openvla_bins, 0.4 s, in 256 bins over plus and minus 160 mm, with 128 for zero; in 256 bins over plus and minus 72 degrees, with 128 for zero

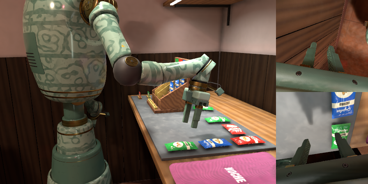R 193 112 816, -20 97 11, 26 16 -95, 57. L -303 227 1434, -23 66 71, -4 73 -68, 26. Base. Camera 1179, -2 -98 -22

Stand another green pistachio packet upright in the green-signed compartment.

128 138 88 127 134 161 133 128 128 128 128 128 128 61 128 128 128
